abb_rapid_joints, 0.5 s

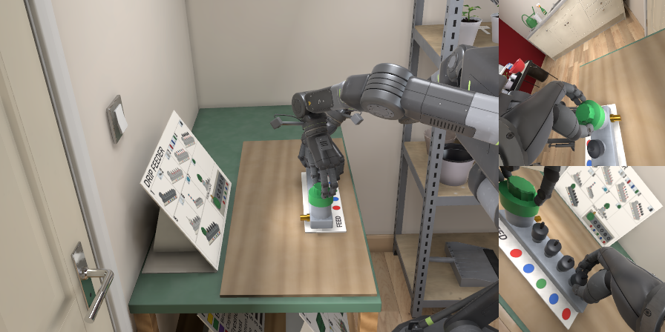R joints 17 47 -15 123 43 -79 19, 427 -260 82, 0 0 -100, 96 29 0, 23, tips 15 27 124, 24 63 126, 6 65 125, -10 43 56, -22 42 51. L joints 106 -23 -130 53 126 -102 172, 435 -57 127, 0 0 -100, 34 -94 0, 50, tips 15 -14 124, 24 -79 126, 6 -79 126, -10 -40 66, -21 -39 60. Torso joints 299. Base. Camera 565 1095 843, 4 -87 -49, -100 -1 -7
T_ROB_R: MoveAbsJ [16.9,47.5,-15.5,123.1,43.4,-78.9,18.8], vmax, fine, tool0;
T_ROB_R: g_MoveTo 22.5;
T_ROB_R: Set_thumb [15.1,26.6,123.9];
T_ROB_R: Set_index [23.7,63.4,125.7];
T_ROB_R: Set_middle [6.3,64.9,125.0];
T_ROB_R: Set_ring [-10.2,43.0,56.2];
T_ROB_R: Set_little [-21.8,41.8,50.6];
T_ROB_L: MoveAbsJ [106.2,-23.1,-130.1,53.0,126.4,-101.7,172.4], vmax, fine, tool0;
T_ROB_L: g_MoveTo 49.7;
T_ROB_L: Set_thumb [14.9,-14.5,124.4];
T_ROB_L: Set_index [23.9,-79.3,125.5];
T_ROB_L: Set_middle [6.1,-79.1,125.8];
T_ROB_L: Set_ring [-10.0,-40.0,65.9];
T_ROB_L: Set_little [-21.2,-38.7,59.8];
Set_torso [299.3];
Set_base [0.0,0.0,0.0];

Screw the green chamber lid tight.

T_ROB_R: MoveAbsJ [17.0,47.6,-15.4,123.1,43.6,-78.9,18.7], vmax, fine, tool0;
T_ROB_R: g_MoveTo 7.6;
T_ROB_R: Set_thumb [15.5,53.6,114.0];
T_ROB_R: Set_index [21.3,47.7,119.9];
T_ROB_R: Set_middle [6.0,52.2,119.4];
T_ROB_R: Set_ring [-10.6,42.5,55.8];
T_ROB_R: Set_little [-21.4,41.8,50.5];
T_ROB_L: MoveAbsJ [105.9,-22.9,-129.9,52.3,126.8,-102.0,172.8], vmax, fine, tool0;
T_ROB_L: g_MoveTo 32.4;
T_ROB_L: Set_thumb [15.0,-22.6,124.4];
T_ROB_L: Set_index [23.8,-68.1,125.6];
T_ROB_L: Set_middle [6.1,-71.4,125.2];
T_ROB_L: Set_ring [-10.0,-40.1,65.6];
T_ROB_L: Set_little [-20.9,-38.6,59.9];
Set_base [0.0,0.1,0.0];
